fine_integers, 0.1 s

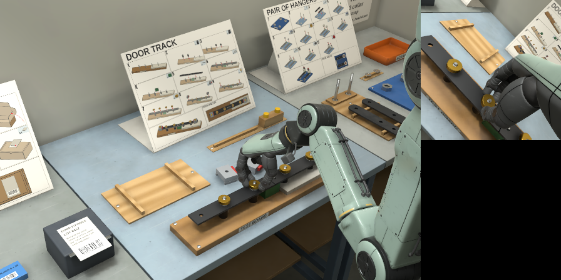R 508 18 931, 0 1 -100, 90 43 0, 19, tips 18 38 148, 32 77 150, 7 75 149, -13 48 76. Base. Camera -367 663 1812, 71 -41 -57, -48 -88 4
50814,1819,93092,-16712,-26536,-121,1882,1835,3775,14816,3165,7671,14994,738,7463,14931,-1326,4829,7601,0,0,0

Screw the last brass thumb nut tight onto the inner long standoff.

50404,1833,92883,-19196,-24835,4,382,2335,6575,13816,2817,6033,14478,738,6263,14431,-1326,4830,7307,-4,0,6
